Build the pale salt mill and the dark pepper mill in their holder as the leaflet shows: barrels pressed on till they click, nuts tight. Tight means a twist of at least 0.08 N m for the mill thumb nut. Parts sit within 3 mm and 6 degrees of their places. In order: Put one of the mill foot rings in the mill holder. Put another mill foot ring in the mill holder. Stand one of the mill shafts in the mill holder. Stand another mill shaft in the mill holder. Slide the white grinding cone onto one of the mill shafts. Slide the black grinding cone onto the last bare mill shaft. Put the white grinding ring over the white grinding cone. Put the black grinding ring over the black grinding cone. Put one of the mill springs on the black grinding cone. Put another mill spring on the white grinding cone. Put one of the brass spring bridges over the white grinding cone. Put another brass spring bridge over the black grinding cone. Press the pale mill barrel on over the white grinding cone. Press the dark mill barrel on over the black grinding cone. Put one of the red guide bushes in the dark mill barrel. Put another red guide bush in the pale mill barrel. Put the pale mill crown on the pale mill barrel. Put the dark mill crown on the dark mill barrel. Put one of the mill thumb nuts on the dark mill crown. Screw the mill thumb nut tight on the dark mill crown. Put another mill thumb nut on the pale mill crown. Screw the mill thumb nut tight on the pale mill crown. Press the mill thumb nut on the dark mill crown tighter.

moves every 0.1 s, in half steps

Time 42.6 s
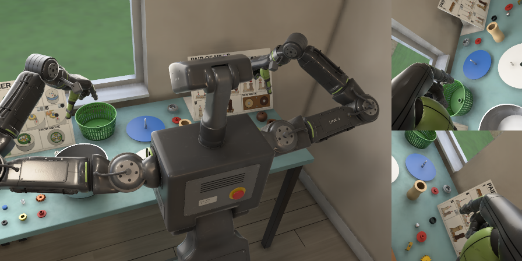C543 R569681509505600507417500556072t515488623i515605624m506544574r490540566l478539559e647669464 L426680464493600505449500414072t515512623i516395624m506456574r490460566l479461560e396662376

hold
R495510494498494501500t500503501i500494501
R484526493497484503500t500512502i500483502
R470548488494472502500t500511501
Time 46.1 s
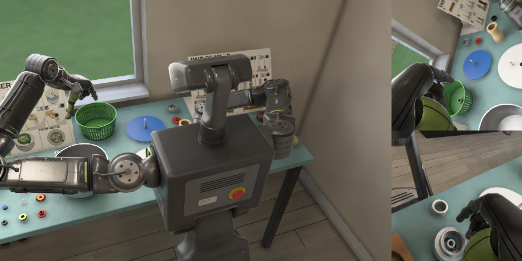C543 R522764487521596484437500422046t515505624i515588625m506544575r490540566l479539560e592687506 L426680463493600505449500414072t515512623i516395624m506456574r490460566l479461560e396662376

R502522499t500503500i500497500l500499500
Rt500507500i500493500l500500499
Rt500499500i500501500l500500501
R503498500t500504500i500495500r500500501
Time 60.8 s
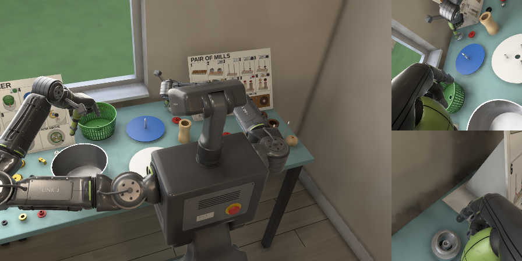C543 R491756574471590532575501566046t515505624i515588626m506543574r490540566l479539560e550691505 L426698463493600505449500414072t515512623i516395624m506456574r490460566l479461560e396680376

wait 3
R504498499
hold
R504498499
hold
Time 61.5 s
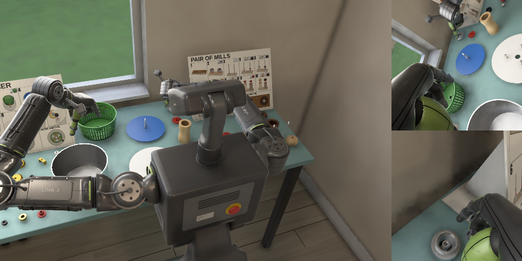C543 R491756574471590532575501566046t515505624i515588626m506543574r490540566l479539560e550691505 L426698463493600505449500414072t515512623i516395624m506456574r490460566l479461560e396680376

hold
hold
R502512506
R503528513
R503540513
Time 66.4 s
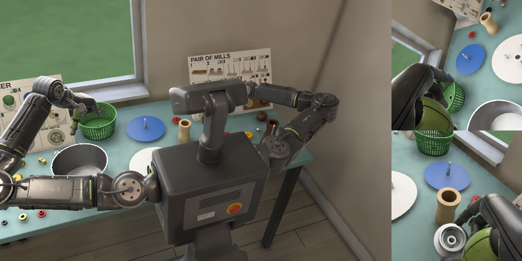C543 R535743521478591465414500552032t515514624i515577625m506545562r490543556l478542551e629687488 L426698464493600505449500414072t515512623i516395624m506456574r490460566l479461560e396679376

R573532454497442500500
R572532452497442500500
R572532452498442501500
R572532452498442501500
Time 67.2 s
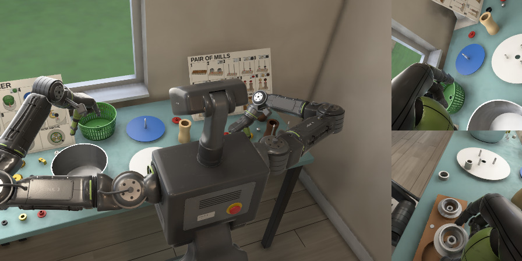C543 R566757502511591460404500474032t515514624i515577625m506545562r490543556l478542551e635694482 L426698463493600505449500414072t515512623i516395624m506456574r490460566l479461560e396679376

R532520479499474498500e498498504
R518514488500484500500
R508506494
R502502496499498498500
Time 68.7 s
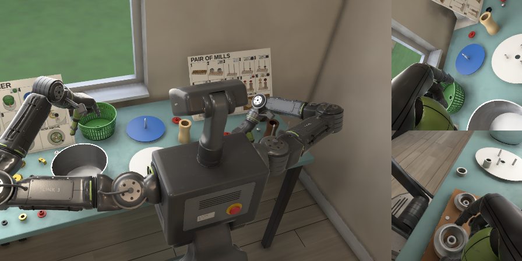C543 R569760500516591461407501464032t515514624i515577625m506545562r490543556l478542551e635694483 L426698464493600505449500414072t515512623i516395624m506456574r490460566l479461560e396680376

R498508501
R498508501
R501508502
R500508500
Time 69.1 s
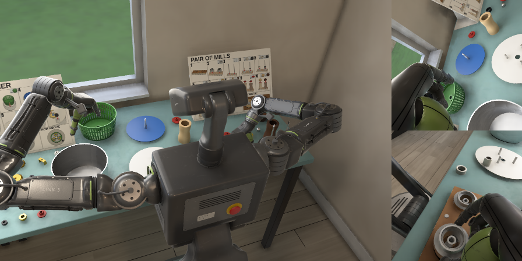C543 R569762500516591461407501464032t515514624i515577625m506545562r490543556l478542551e634694483 L426698464493600505449500414072t515512623i516395624m506456574r490460566l479461560e396680376

R500506500
R500506500
R500506497
R500506497
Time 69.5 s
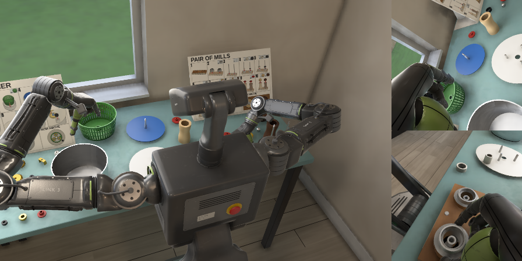C543 R569764500516591461407501464032t515514624i515577625m506545562r490543556l478542551e633695484 L426698464493600505449500414072t515512623i516395624m506456574r490460566l479461560e396680376

R502506499
R502498499
hold
hold
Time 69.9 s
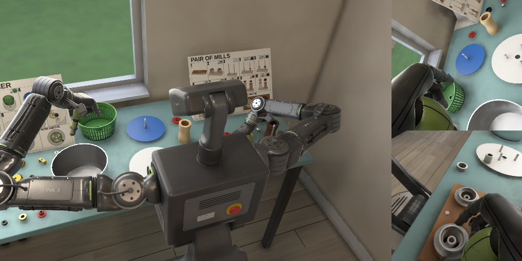C543 R569764500516591461407501464032t515514624i515577625m506545562r490543556l478542551e633695484 L426698463493600505449500414072t515512623i516395624m506456574r490460566l479461560e396680376

R499498498
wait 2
Rt502519497i501483497
Rt501509499i501492499
Rt500499500i500501500
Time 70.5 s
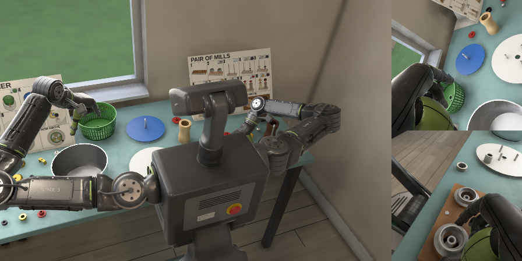C543 R569764500516591461407500464032t515514624i515577625m506545562r490543556l478542551e633695484 L426698463493600505449500414072t515512623i516395624m506456574r490460566l479461560e396680376

Rt500498500i501502500
Rt500496500i500504500
Rt500495500i500506500m500499503r500498502l500499502
Rm500499506r500499504l501498503
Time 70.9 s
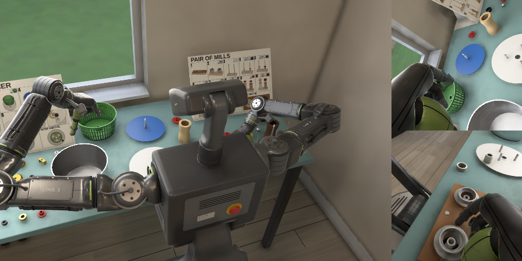C543 R569764500516591461407501464038t515510624i515581625m506545563r490543556l478542551e633695484 L426698464493600505449500414072t515512623i516395624m506456574r490460566l479461560e396680376

Rt500498500r500498507l501498506
Rm500500506l500499503
Rt500501500m500500505r500499503l500500502
Rm500499505r500500502l500500502
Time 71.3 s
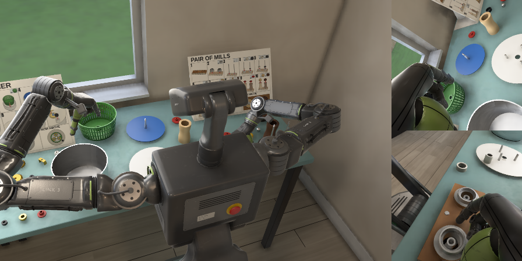C543 R569764500516591461407501464041t515508624i515584625m506544571r490541562l478540556e633695484 L426698463493600505449500414072t515512623i516395624m506456574r490460566l479461560e396680376

Rr500500502
hold
Rm500500501r500500502l500500502
R502494499
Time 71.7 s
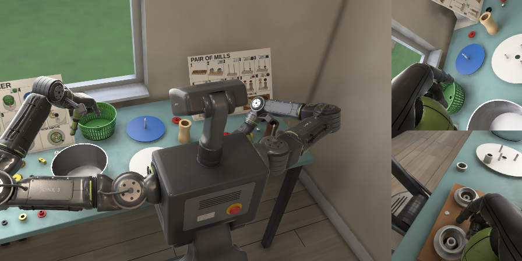C543 R569764500516591461407501464040t515509624i515584625m506543574r490541565l478540559e633695484 L426698463493600505449500414072t515512623i516395624m506456574r490460566l479461560e396680376

R502488499l501500501
R502476506501502502500r500499501
R504464515501504502500l501499500
R510450531503510503500
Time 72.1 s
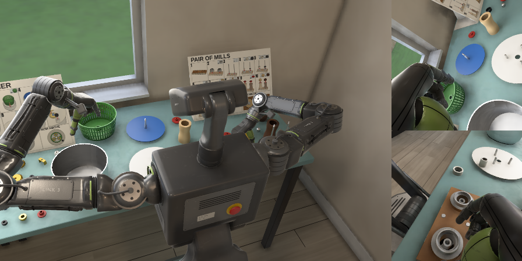C543 R569758503514591461406500466040t515509624i515584625m506544574r490540566l479539559e634694483 L426698463493600505449500414072t515512623i516395624m506456574r490460566l479461560e396680376

R516438549505514503500t500501500i500498500
R527434565507518505500t500512500i500488500
R536436579508522507500i500488500
R553444581511526507500t500511500i500488500
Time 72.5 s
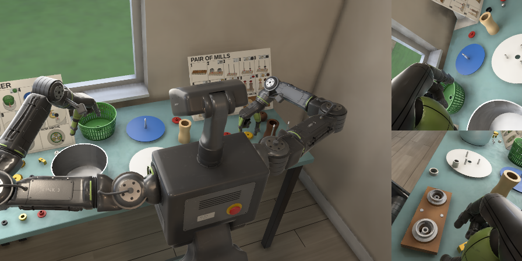C543 R575745518504593465402497481025t515518624i515574625m506543574r490540566l479539559e636692481 L426698463493600505449500414072t515512623i516395624m506456574r490460566l479461560e396680376

R568456574509526505500t500509500i500489500
R585468557511526504500t500509500i500496500
R598480539511524504500t500504500i500495500
R608488516511524504500t500504500
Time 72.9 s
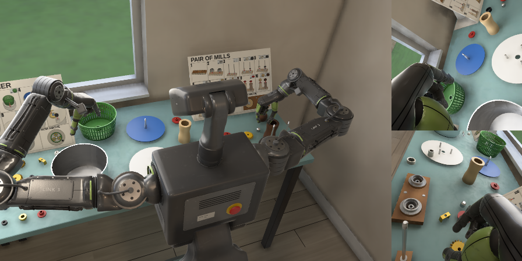C543 R594739530494596472400493500014t515526625i515567625m506543574r490540566l479539559e639691477 L426698464493600505449500414072t515512623i516395624m506456574r490460566l479461560e396680376

R609494494511524504500t500501499i500496499
R596496482510522502500t501508498i501491498m500500498r500501498l500501499
R575500475508516501500t500503499i500497499m500501500r500501500l500501500
R548500477504510499500t500508498i501493498m500500498r500501498l500501499
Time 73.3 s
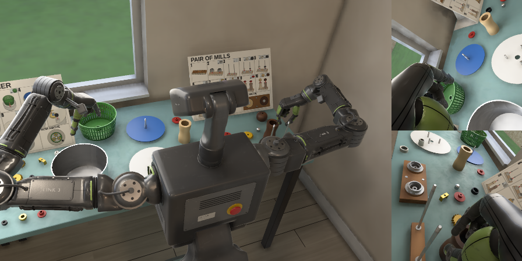C543 R613739527488597480401491514006t516531623i516561624m506544573r490541565l479540559e646691465 L426698463492600505449500414072t515512623i516395624m506456574r490460566l479461560e396680376

R523502484502506499500t499497501i499504501m500500501r500500501l500500501
R507502492t500503500i500497500m500499500r500500499l500499500
R502500496t501508498i501492498m500500497r500500497l500500498
R499498498500500500500t500497501i499503501m500500501r500500501l500500501
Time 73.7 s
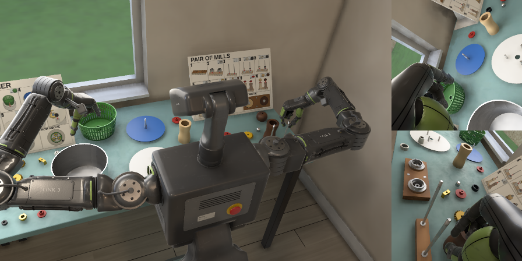C543 R615739526488597480402491515000t516536622i516556623m506543572r490541564l478539558e648691461 L426698463492600505449500414072t515512623i516395624m506456574r490460566l479461560e396680376

hold
Rm500500502r500500502l500500502
Rm500500501r500500501
hold
R497498500i500501500
hold
R497496500
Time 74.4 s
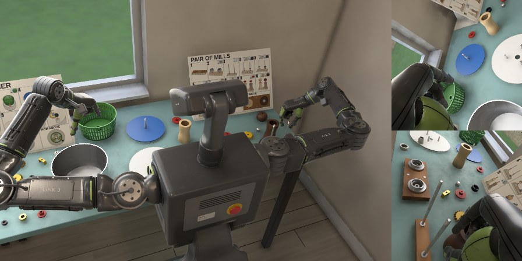C543 R615739526488597480402491515010t515529624i515564625m506543574r490540566l478539560e648691461 L426698463492600505449500414072t515512623i516395624m506456574r490460566l479461560e396680376

hold
hold
R497510487
R495520475
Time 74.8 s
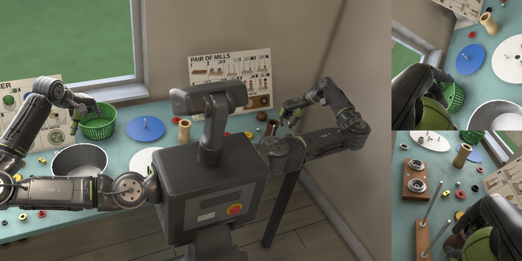C543 R615740525488597480402491515011t515529624i515564625m506543574r490540566l478539560e648691461 L426698464492600505449500414072t515512623i516395624m506456574r490460566l479461560e396680376

R496516470501500502500
R497506474
R497502484
hold
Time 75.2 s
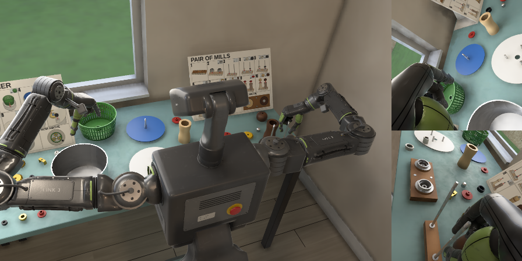C543 R614743520487597481402490515011t515529624i515564625m506543574r490540566l478539560e650691456 L426698463492600505449500414072t515512623i516395624m506456574r490460566l479461560e396680376

hold
hold
Rt500506500i500495500
hold
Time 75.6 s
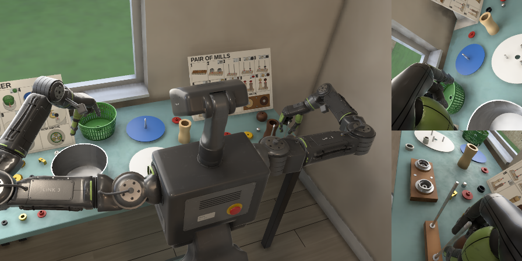C543 R614743520487597481402490515007t515531625i515563626m506543574r490540566l478539560e650691456 L426698463492600505449500414072t515512623i516395624m506456574r490460566l479461560e396680376

hold
Rt500505500i501495500
Rt500505500i501495500
Rt500505500i501495500
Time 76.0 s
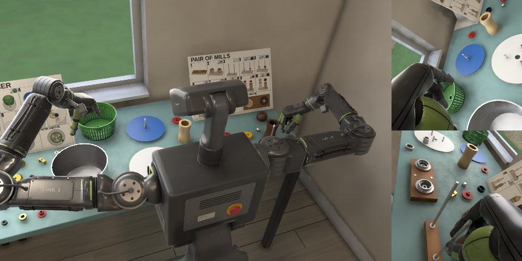C543 R614743520487597481402490515000t515536625i516557626m506543574r490540566l478539560e650691456 L426698463492600505449500414072t515512623i516395624m506456574r490460566l479461560e396680376

Rt500505500i501495500
Rt500502499i500497499
Rt501506497i501493497m500500498r500500498l501500498
Rt501507497i501493497m500500497r500500497
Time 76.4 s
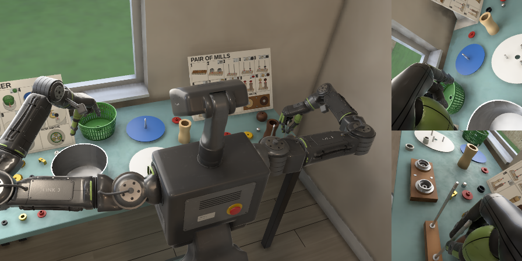C543 R614743520487597481402490515000t515538624i516555625m506543573r490540565l479539559e650691456 L426698463492600505449500414072t515512623i516395624m506456574r490460566l479461560e396680376

Rt501509497i501492497m500500497l501500497
Ri501493498m500500497r500500497
Rm500500497r500500497l500500498
Rm500500497l500500498
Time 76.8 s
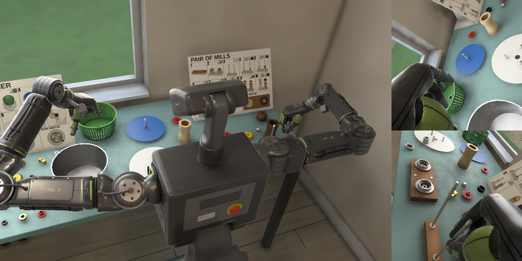C543 R614743520487597481402490515000t515539624i516555626m506544570r490540562l479539556e650691456 L426698463492600505449500414072t515512623i516395624m506456574r490460566l479461560e396680376

Rt500507498m500500497r500500497l500500498
R499494498
R499492498m500500497r500501497l500501498
R496486501
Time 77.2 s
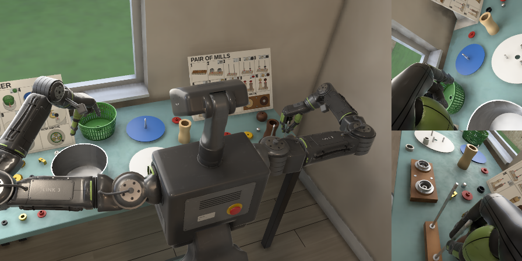C543 R614742520487597481402490515000t515538624i516555626m507544566r490541559l479540554e650691456 L426698463492600505449500414072t515512623i516395624m506456574r490460566l479461560e396680376

R491480502502498499500
R477476506500494500500t501508498m500501498r499501499l500501499
R456472512500492500500
R431470517500488500500
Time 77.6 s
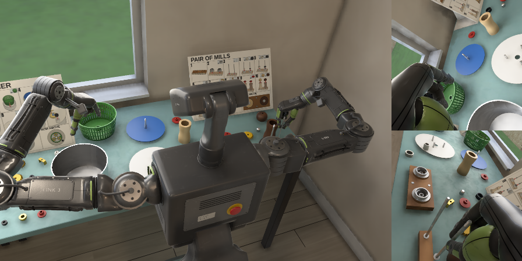C543 R607737522488597481401490511000t515539624i516555626m507545564r490542558l478541553e649691458 L426698463492600505449500414072t515512623i516395624m506456574r490460566l479461560e396680376

R408472520500482500500
R393476514500480500500
R391480498500478500500
R393486476500478500500
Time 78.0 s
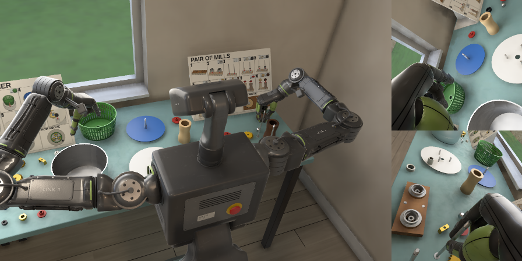C543 R585732523492597479401491495000t515539624i516555626m507545564r490542558l478541553e644691469 L426698464492600505449500414072t515512623i516395624m506456574r490460566l479461560e396680376

R400490452500478500500
R403494431500478500500
R407498421501478502500
R411500418500478503500e488494517 Le500502500
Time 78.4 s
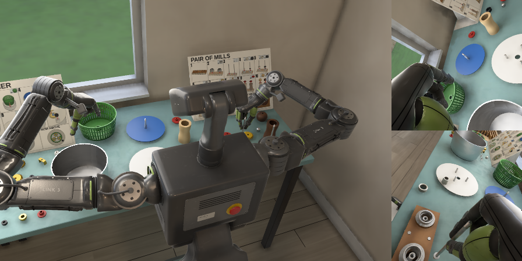C543 R564732508496598478403491478000t515539624i516555626m507545564r490542558l478541553e641691474 L426698463492600505449500414072t515512623i516395624m506456574r490460566l479461560e396680376

R412500420498480501500
R421500428500482500500
R437506441498484501500
R456506458500490503500
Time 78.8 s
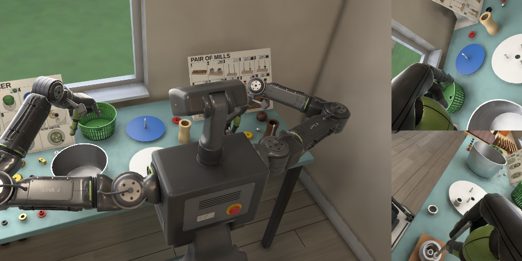C543 R548733493499597477407491465000t515539624i516555626m507545564r490542558l478541553e637690480 L426698463493600505449500414072t515512623i516395624m506456574r490460566l479461560e396680376

R474506475500494503500
R489504486
hold
R502500499500500500500
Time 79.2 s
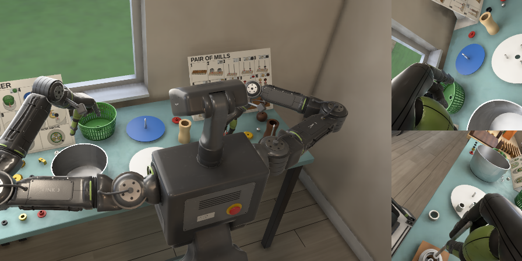C543 R546734491499597477407490464000t515539624i516555626m507545564r490542558l478541553e635691482 L426698463493600505449500414072t515512623i516395624m506456574r490460566l479461560e396680376

Rt502507498
R500498500
R503502500
R506508501
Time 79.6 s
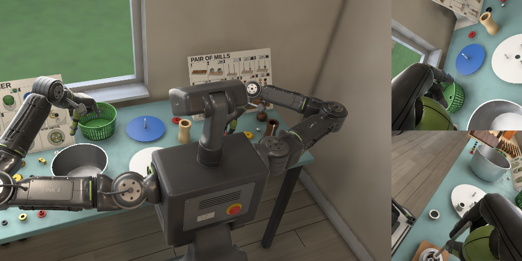C543 R546735491499597477407491464000t515539625i516555626m507545564r490542558l478541553e635691482 L426698463493600505449500414072t515512623i516395624m506456574r490460566l479461560e396680376

R506512501
R503514500
R502512499
hold
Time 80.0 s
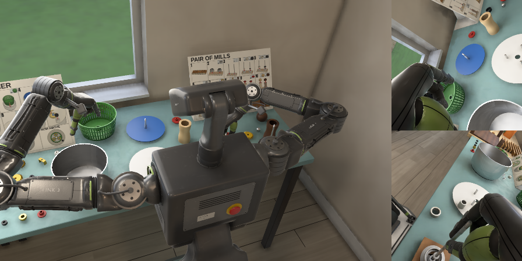C543 R547737491499597477407491464000t515539625i516555626m507545564r490542558l478541553e636692481 L426698463493600505449500414072t515512623i516395624m506456574r490460566l479461560e396680376

hold
hold
hold
hold
R503498500
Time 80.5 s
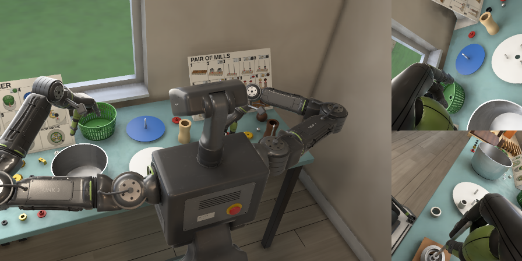C543 R547738491499597477407491464000t515539625i516555626m507545564r490542558l478541553e636692481 L426698463493600505449500414072t515512623i516395624m506456574r490460566l479461560e396680376

hold
R502498499
hold
hold
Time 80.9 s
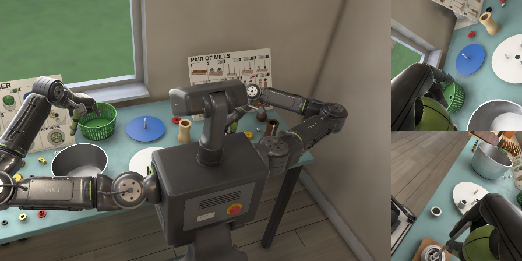C543 R547738491499597477407491464000t515539625i516555626m507545564r490542558l478541553e636692481 L426698463493600505449500414072t515512623i516395624m506456574r490460566l479461560e396680376

hold
R500500497
R500504497
R500506497
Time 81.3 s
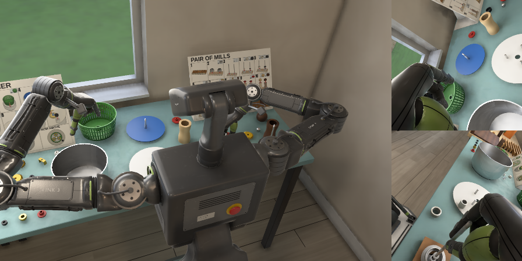C543 R547738491499597477407491464000t515539625i516555626m507545564r490542558l478541553e636692481 L426698463493600505449500414072t515512623i516395624m506456574r490460566l479461560e396680376

R502506499
R502508499
R502508499
R502508499
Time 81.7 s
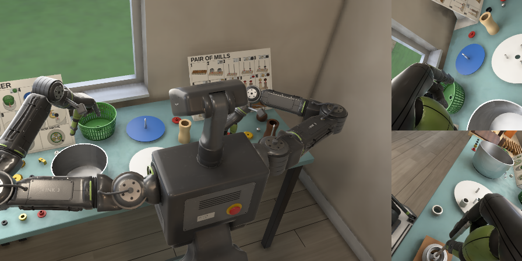C543 R547740491499597477407491464000t515539625i516555626m507545564r490542558l478541553e636692481 L426698463493600505449500414072t515512623i516395624m506456574r490460566l479461560e396680376

R500508500
R500508500
R502506499
R502502499
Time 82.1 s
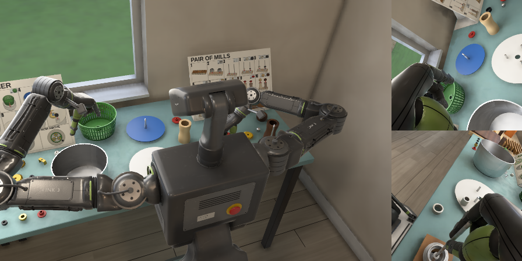C543 R547742491499597477407491464000t515539625i516555626m507545564r490542558l478541553e636693481 L426698463493600505449500414072t515512623i516395624m506456574r490460566l479461560e396680376

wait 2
Rt501504499i501496499
Rt500501500i500499500
Rt500498500i500502500
Rt500496500i499504500
Rt500492499i499508499m500500502r500500502l500500502
Rm500498504r500499504
